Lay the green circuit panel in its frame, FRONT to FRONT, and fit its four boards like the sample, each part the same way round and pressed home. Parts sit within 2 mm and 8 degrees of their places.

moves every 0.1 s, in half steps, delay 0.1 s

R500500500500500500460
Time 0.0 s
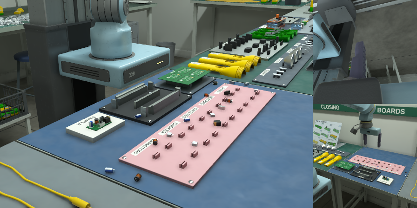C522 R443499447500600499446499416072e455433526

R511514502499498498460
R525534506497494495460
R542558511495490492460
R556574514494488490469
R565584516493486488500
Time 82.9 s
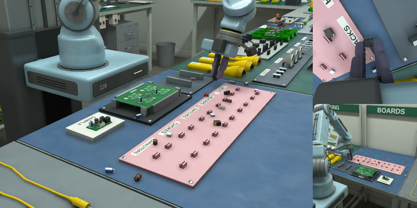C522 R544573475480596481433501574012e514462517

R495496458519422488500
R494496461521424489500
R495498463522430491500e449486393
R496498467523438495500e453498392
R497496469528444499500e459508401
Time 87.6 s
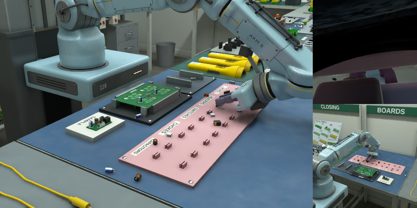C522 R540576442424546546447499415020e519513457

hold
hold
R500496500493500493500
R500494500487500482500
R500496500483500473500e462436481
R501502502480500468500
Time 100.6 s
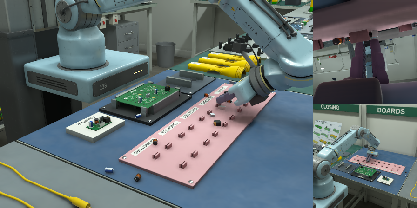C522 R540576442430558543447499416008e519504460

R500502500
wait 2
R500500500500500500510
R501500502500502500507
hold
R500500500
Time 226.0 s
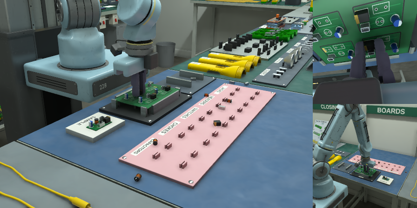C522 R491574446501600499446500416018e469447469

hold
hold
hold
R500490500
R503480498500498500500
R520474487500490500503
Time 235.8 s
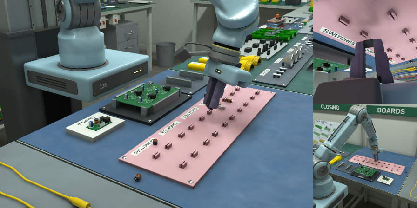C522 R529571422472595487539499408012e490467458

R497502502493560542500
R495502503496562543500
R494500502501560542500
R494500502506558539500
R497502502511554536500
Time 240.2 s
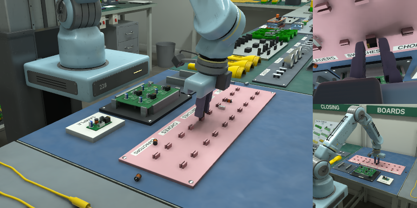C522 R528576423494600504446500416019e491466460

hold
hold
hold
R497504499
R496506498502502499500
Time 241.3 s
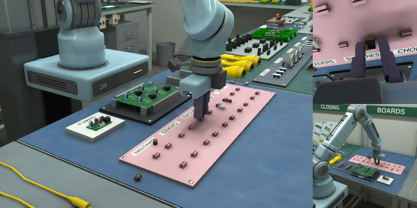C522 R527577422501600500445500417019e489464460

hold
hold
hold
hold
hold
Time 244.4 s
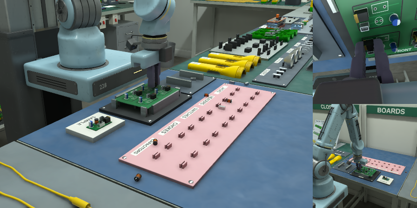C522 R500573461502600499445500416012e478446479

R500506500
hold
R500500500
hold
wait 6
R500500500500500500510
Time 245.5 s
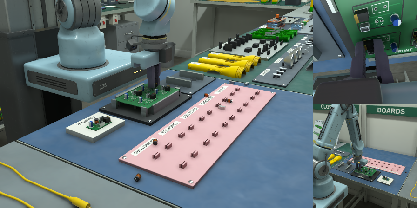C522 R500574461502600499445500416012e478446479

R500500500500500500505
hold
hold
hold
hold
R501490502
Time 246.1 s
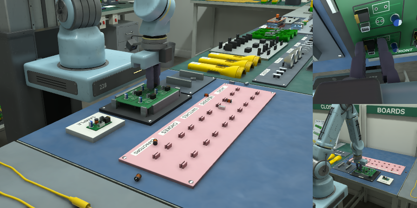C522 R500574461502600499445500416018e478446479

R501478497501498502496
R498472475503484505500
R497472447507468512500
R495484418508454521500
R493496396508442528500
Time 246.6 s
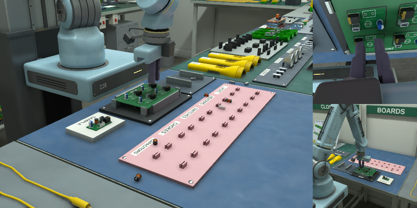C522 R500568453495600502460500408014e474444479

R490504388507436529500
R488506384503434531500
R489506386498436530500
R492508387495436529500
R491508385490434530500
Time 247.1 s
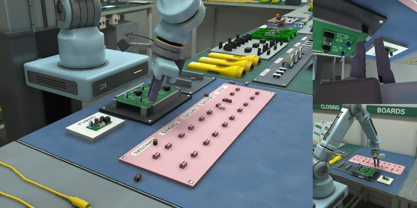C522 R498568423468594493518499402014e481455465

R490508383488432529500
R491506385484434527500
R492506387480434524500
R492508387478434521500
R493510391476438518500
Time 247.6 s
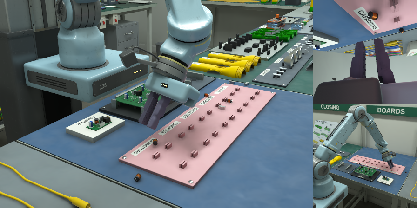C522 R495570391459581457572499430014e490465459

R491514404478446514500
R494520423482456509500
R495526447489472505500
R497528469496484500500
R499518487
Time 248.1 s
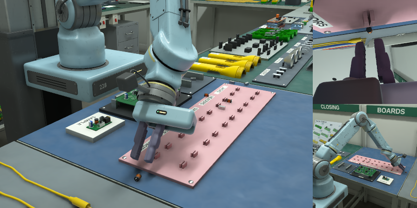C522 R493575370473568432593499463014e499477456

hold
hold
hold
R500508496
R498514489498500501500
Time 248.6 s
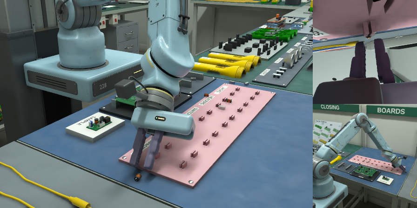C522 R493577369475568431594499465014e500479455

R497516488
R498512489
R498506494
hold
hold
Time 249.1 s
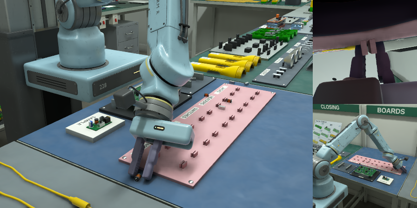C522 R493580366475568431594499465014e500482453

R500500500500500500486
hold
hold
hold
hold
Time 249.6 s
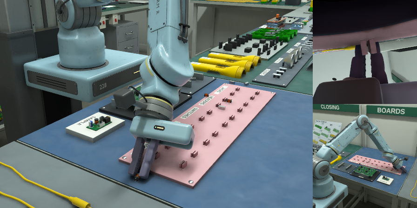C522 R493580366475568431594499465007e501482453

hold
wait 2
R500492500
R501484502502500499500
R504480507507500496500
R506484510515500493500
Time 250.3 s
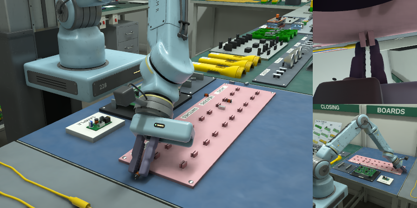C522 R493578366475568431594499465007e500481453

R506484513517500494500
R508484516519500493500
R512488519522500491500
R513494520529500489500
R514496522530500488500
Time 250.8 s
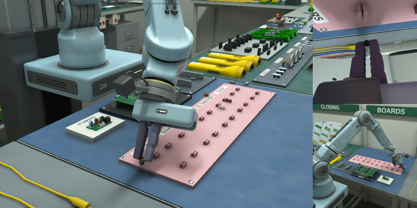C522 R495574370480579443593498464007e486472450

R516494525532502487500
R520496535543502485500
R524496542552500481500
R526498545559500477500
R528498548561502476500
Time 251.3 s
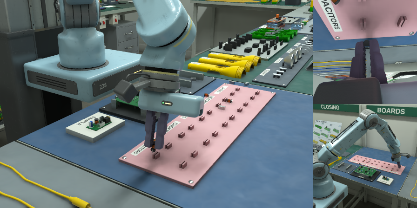C522 R500572379491596475593500463007e466471440

R528498548559502474500
R531498549562502475500
R530502547562502475500
R528504548561502476500
R523504544553502479500
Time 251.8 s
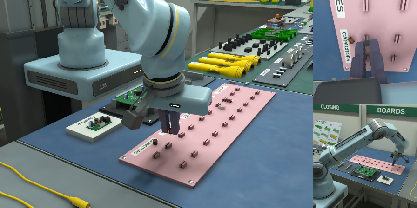C522 R508571392513594530593499462007e453483429

R522506538548500482500
R514514526535500488500
R510522515519500493500
R505518508510500496500
hold
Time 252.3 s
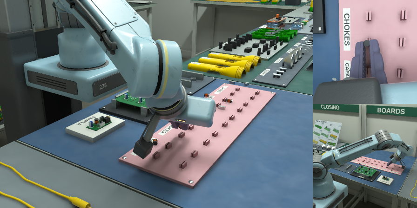C522 R512574400525575562592500462007e451498422

hold
hold
R498500501501516502500
R498500501500530504500
R497498499500536504500
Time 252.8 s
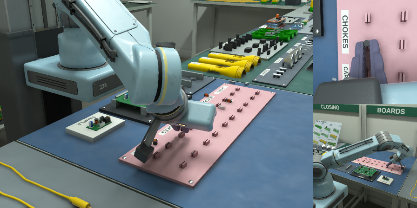C522 R513575401528573562591501458007e450498422

R500500500500534504500
R498500501501522502500
hold
hold
hold
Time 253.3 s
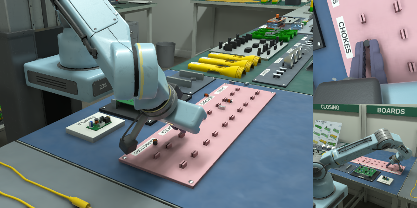C522 R512575401540574555579503438007e444494423

R500502500
R501506497500498500500
R501506497
R500504500
R498502501
R500504500
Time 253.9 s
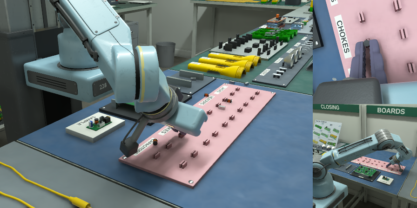C522 R512576401539574555579503439007e445495423

R500504500
hold
hold
R500500500
hold
R500500500500500500510
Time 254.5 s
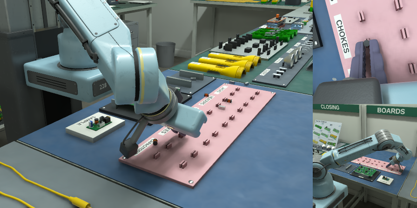C522 R512576401539574555579503439007e445495423

R498500501500500500506
hold
R498500501
hold
hold
hold
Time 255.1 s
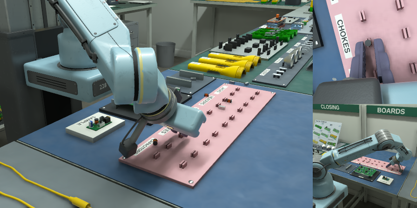C522 R512576401539574555579503439013e444495423

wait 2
R500498500492498505500
R501496502482498513500
R502496503471496521500
R501500502462494526500
R501500502457492529500
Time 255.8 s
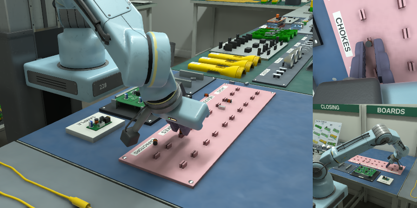C522 R512576401529586543580503440013e448488426

R501500502454492529500
R500500500456494528500
R500500500463494524500
R502500499469494518500
R501500502477496512500
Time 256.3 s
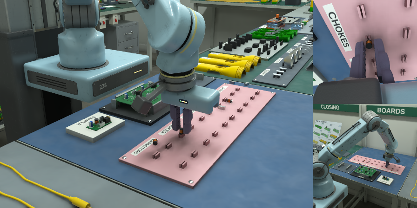C522 R512576401505600508583500445013e464472439

R501500502486498509500
R500500500
hold
hold
R502504499
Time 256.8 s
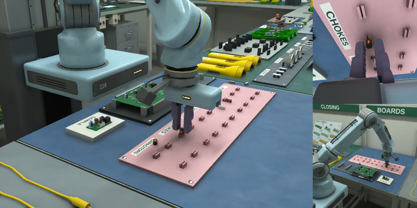C522 R512576401500600499584499446013e469469443

R501506497
hold
R500502500
R500500500500500500487
hold
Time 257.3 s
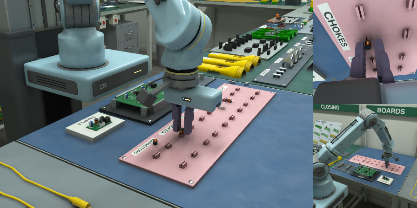C522 R513577401500600499584499446013e469470443

R500500500
hold
hold
hold
hold
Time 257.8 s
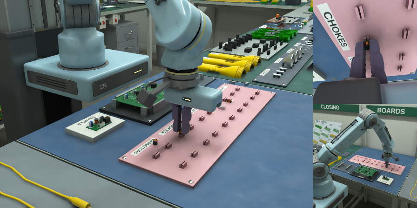C522 R513577401500600499584499446007e469470443

hold
R500492500
R498482504
R488472522
R477468545
R464472570
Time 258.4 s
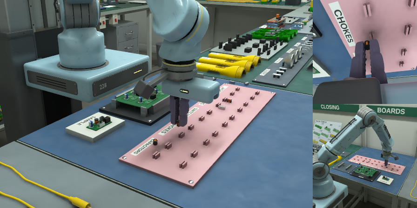C522 R511573404500600499584499446007e468467445

R454482588
R447490600
R449496596
R455500585
R463502573
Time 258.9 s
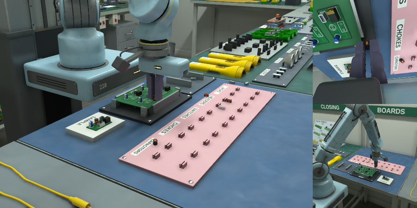C522 R498569428501600499584499446007e462452458

R476512548
R485520528
R493516511
hold
hold
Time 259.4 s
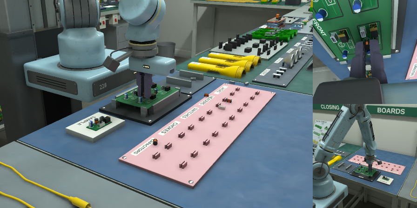C522 R493572437500600499584499446007e462449462

hold
R500502500
R500504500
R498506501
R498506501
R500506500
R502508499
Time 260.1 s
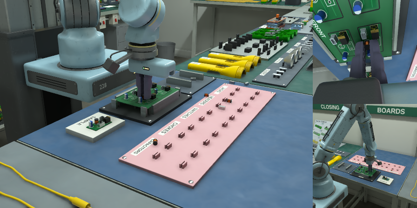C522 R493573437500600499584499446007e463450461

hold
R500506500
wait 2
R500504500
R498502501500500500510
R498500501500500500505
R500500500
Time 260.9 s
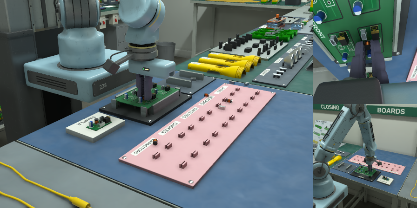C522 R493574438500600499584499446013e463450461

hold
hold
hold
R500490500
R499478498500502500500
R501472490495518503500
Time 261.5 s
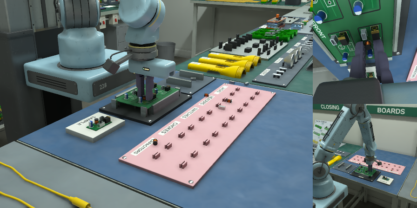C522 R493573438500600499584499446012e462450462

R502474477491536508500
R506482465489554512500
R507490455486564516500
R511498453488570519500
R511502453490572521500
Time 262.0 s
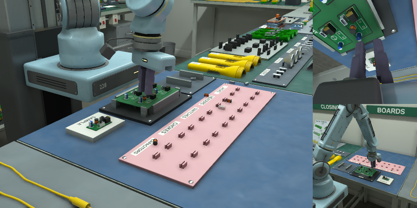C522 R494567430491599493558500419012e469448468

R508504450492572524500
R508504450494572525500
R509504451499572524500
R508504450501572523500
R511504450505572523500
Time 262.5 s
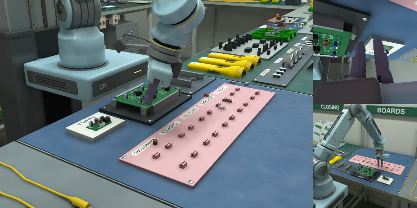C522 R496568418468595502494500400012e485459463

R509504451509572522500
R507504451513572520500
R508504452513570518500
R508504452515572516500
R509506451519572514500
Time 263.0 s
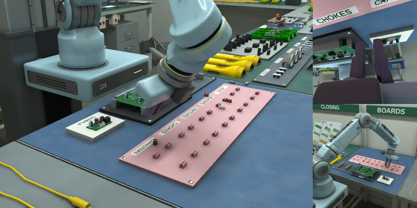C522 R499569404462586535433500426012e492479448

R507506455521572510500
R507508458521570508500
R507512462519560504500
R506516472518552503500
R504522488514536500500
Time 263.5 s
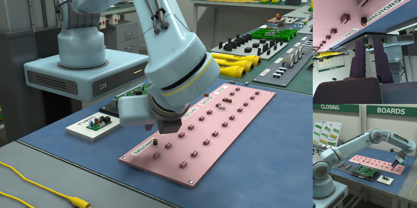C522 R501571392487573567402500481012e484504431

R502526496509522499500
R501516502502510499500
R498506501500504500500
R500500500
hold
